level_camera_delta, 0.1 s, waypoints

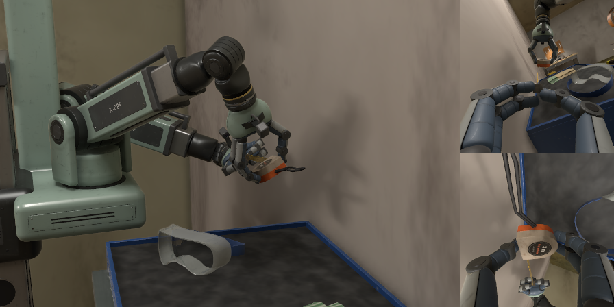R 69 312 1196, 34 89 29, -85 42 -30, 49, tips 0 -33 145, 12 33 146, -12 35 147. L 41 355 1422, 24 -19 -95, -83 48 -30, 3, tips 0 12 130, 12 -11 131, -12 -4 129. Camera 497, 0 23 97, 100 1 0

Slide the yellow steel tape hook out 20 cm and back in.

R500499499500499500485t500527491i500479495m500477494 L517487434499501500497t500496498i500503498m500500500
